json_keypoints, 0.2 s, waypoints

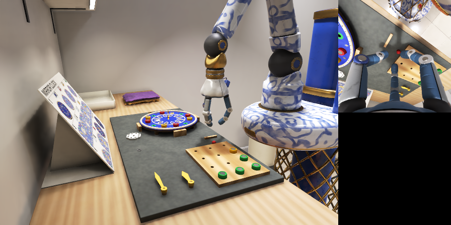R 363 12 915, 1 -1 -100, -3 100 -1, 32, tips 0 -24 146, 20 12 146, -21 12 147. Base. Camera 741 656 1176, -30 -91 -29, -94 33 -4
{"arm": {"points": [362.4, 13.1, 1035.3, 363.8, -13.7, 915.5, 362.3, 38.2, 915.1], "thumb": [0.0, -24.3, 146.2], "index": [20.4, 11.7, 146.2], "middle": [-20.9, 12.1, 146.6]}, "base": [0.0, 0.0, 0.000]}

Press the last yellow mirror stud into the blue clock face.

{"arm": {"points": [359.8, 65.9, 1033.1, 360.8, 40.3, 912.9, 360.7, 92.7, 913.2], "thumb": [0.0, -24.4, 146.1], "index": [20.7, 11.8, 146.3], "middle": [-20.6, 12.5, 146.5]}, "base": [-0.1, -0.2, 0.000]}
